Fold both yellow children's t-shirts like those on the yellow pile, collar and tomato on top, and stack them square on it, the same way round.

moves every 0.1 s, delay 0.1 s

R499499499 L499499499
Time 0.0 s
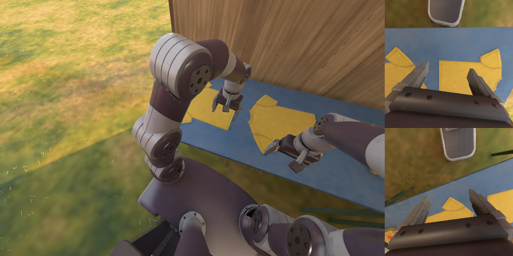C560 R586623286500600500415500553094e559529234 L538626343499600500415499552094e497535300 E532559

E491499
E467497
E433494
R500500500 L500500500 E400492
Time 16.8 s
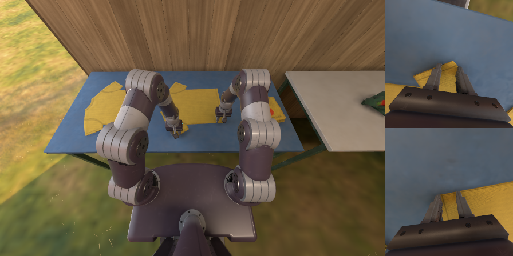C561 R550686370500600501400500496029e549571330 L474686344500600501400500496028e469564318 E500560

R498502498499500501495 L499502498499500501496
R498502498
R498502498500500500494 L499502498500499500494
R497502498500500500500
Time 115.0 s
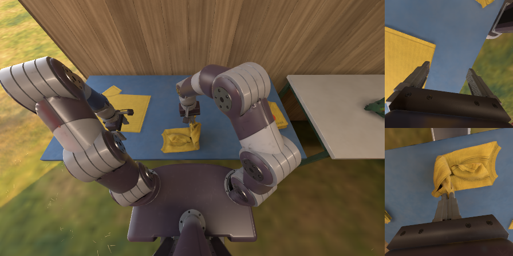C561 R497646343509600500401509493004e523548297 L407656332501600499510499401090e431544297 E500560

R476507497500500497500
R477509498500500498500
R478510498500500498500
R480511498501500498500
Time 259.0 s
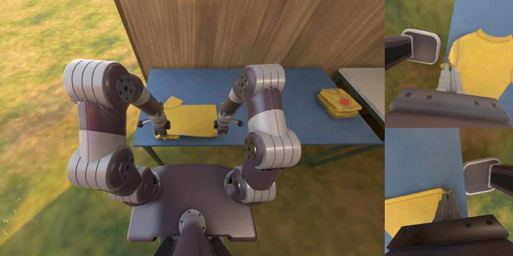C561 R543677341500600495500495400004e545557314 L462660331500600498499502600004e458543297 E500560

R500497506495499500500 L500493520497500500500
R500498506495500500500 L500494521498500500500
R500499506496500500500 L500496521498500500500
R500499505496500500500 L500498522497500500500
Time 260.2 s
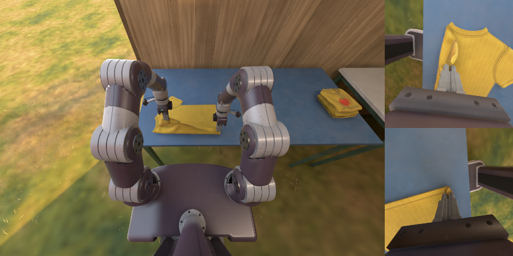C561 R543678347500597475500475403004e545565323 L462662358500599484499516599004e459557318 E500560

R500503502496500500500 L500512514498500500500
R500503502496500500500 L500512513498500500500
R500503502496500500500 L500513511498500500500
R500503501496500500500 L500514510498500500500
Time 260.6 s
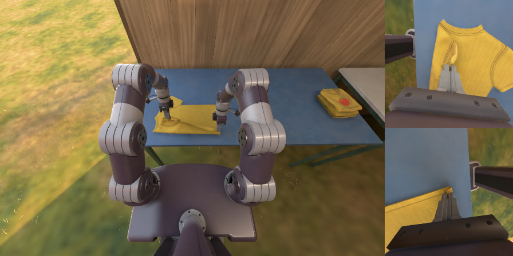C561 R543679349500595469500469405004e545569326 L462668364500598480499520598004e459565324 E500560

R500503500496500500500 L500514508
R500503500496500500500 L500514507499500500500
R500504500497500500500 L500513506498500500500
R500504501497500500500 L500513505498500500500
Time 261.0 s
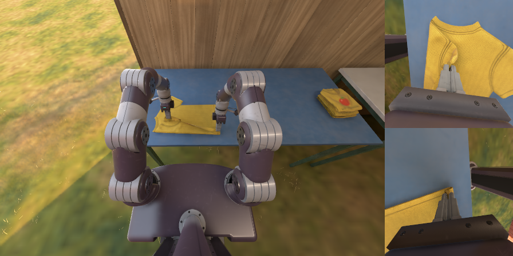C561 R543681349500593464500464407004e545572328 L462674368500597477499523597004e459573329 E500560

R500503500497500500500 L500513504499500500500
R500503500497500500500 L500512502499500500500
R500503499 L500511501
R500502499 L500511500
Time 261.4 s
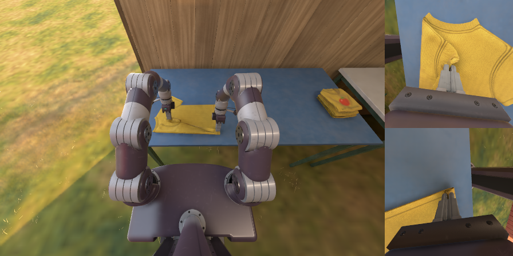C561 R543683349500591460500460409004e545576330 L462680369500597475499525597004e459578332 E500560

R500502499 L500510500500500500500
R500502499 L500509499
Le499502507
Le499499506
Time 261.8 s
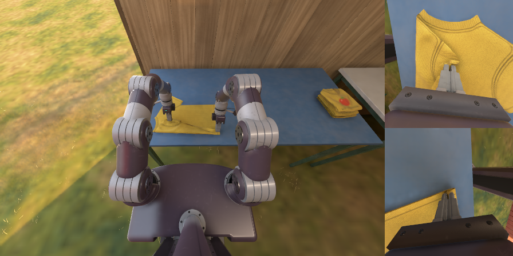C561 R543684349500592460500460408004e545576330 L462683369500597474499526597004e459581333 E500560

Le499498506
Le499498506
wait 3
L499499500
hold
hold
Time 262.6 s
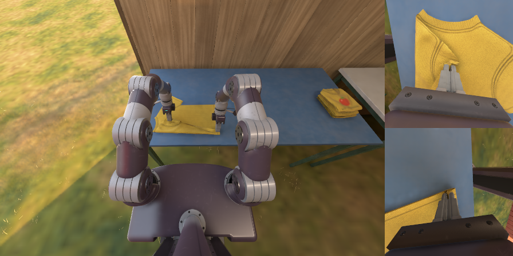C561 R543684349500592460500460408004e545576330 L461683370500597475499525597004e459581334 E500560

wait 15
L500493497
L500486495501500500500
L500482494502500500500
L500481492
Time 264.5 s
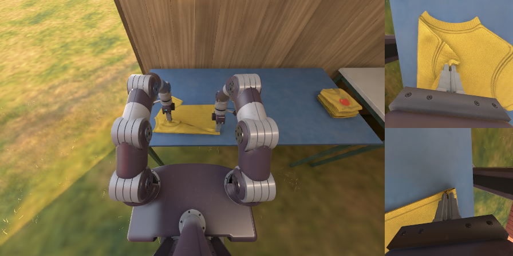C561 R543684349500592460500460408004e545576330 L461680368500597476499524597004e459576331 E500560

L500480490501500500500
L500479489502500500500
L500480487503500500500
L500480485503500500500
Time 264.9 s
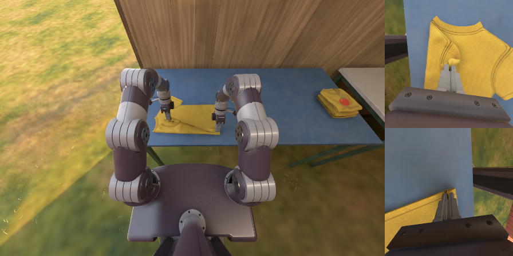C561 R543684349500592460500460408004e545576330 L461671364500598480499520598004e459566326 E500560

L500480482503500500500
L500480478504500500500
L500482475505500500500
L499484473505500500500
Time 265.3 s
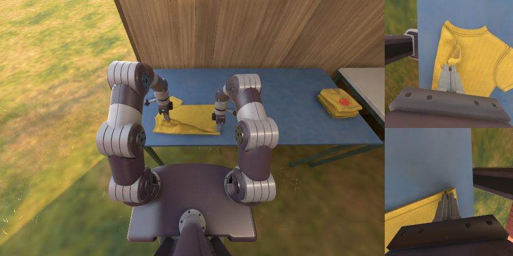C561 R543684349500592460500460408004e545576330 L462663356500599485499515599004e459555316 E500560

Re500501500 L499489472504500500500e500478479
Re500501499 L500494471504500500500e500482482
L500499471504500500500
L500503470503500500500
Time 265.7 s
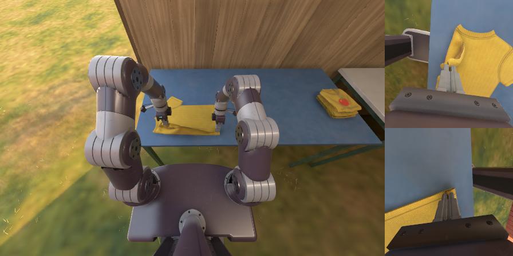C561 R543685350500592460500460408004e545578330 L462661345500600493499507600004e458547306 E500560

L500506469503500500500
L501508470503500500500
L500509472503500500500
L500510475503500500500
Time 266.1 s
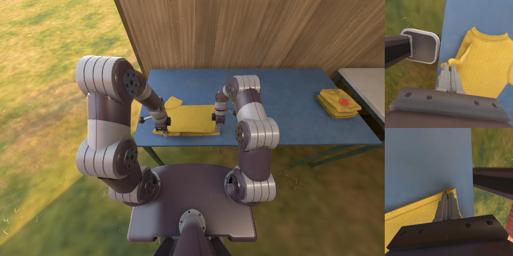C561 R543685350500592460500460408004e545577330 L462665331500600499499501600004e459545301 E500560

L500512477
L500513479
L500515482
L500517483
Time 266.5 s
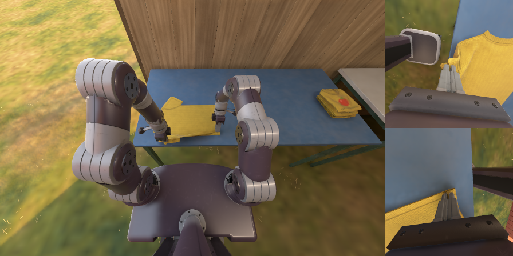C561 R543685350500592460500460408004e545578330 L462671322500600500499500600004e460547301 E500560

L500517485
L499516487
L499515489
L500513491
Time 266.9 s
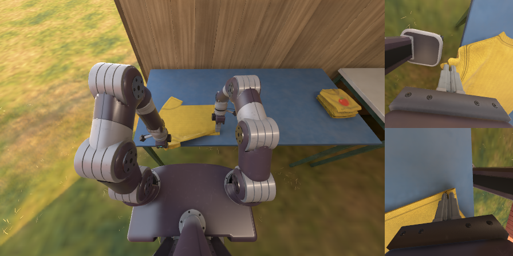C561 R543685350500592460500460408004e545577330 L462677317500600500499500600004e461552305 E500560

L500507495
hold
L500499499500500500500
hold
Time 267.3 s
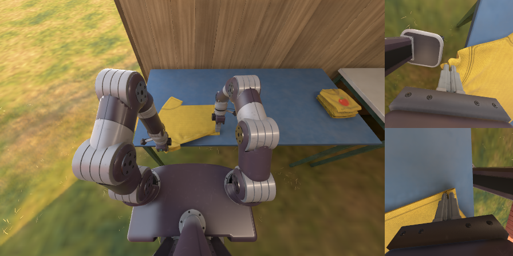C561 R543685350500592460500460408004e545578330 L462680316500600500499500600004e461554305 E500560

hold
hold
L499496501
L499493503
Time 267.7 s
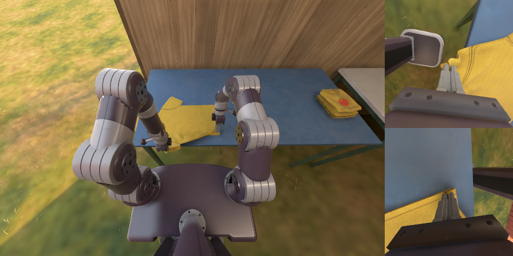C561 R543685350500592460500460408004e545578330 L462680316500600500499500600004e461554305 E500560

L500491504
L500490505500501501500
L499490506
L499489507
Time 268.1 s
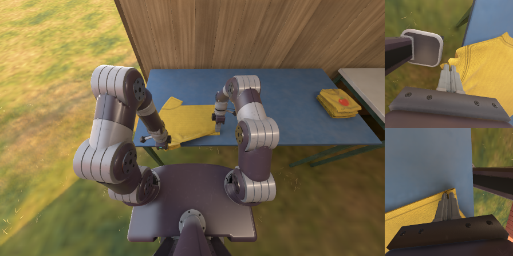C561 R543685350500592460500460408004e545578330 L462676318500600499500501600004e460550304 E500560

L500489509
L500489510
L499489512
L499489513499500500500
